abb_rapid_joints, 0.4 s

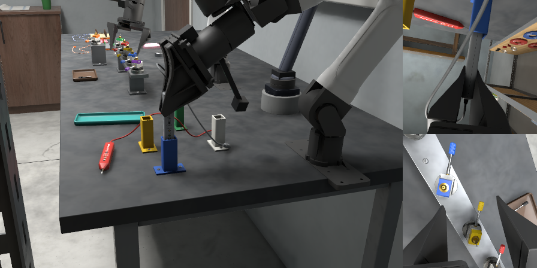R joints -25 -4 117 58 70 80, 352 -326 110, 27 25 -93, 94 -26 20, 75. L joints 12 -33 145 13 101 7, 358 264 116, 83 2 -56, -1 100 2, 13. Camera 504 932 348, -28 -88 -38, -96 29 1
T_ROB_R: MoveAbsJ [-24.8,-3.9,117.0,58.5,69.8,80.5], vmax, fine, tool0;
T_ROB_R: g_MoveTo 75.0;
T_ROB_L: MoveAbsJ [12.4,-33.4,145.2,12.8,101.3,6.6], vmax, fine, tool0;
T_ROB_L: g_MoveTo 13.2;

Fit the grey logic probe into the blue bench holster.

T_ROB_L: MoveAbsJ [12.3,-32.4,149.6,7.2,101.3,6.5], vmax, fine, tool0;
T_ROB_L: g_MoveTo 3.2;
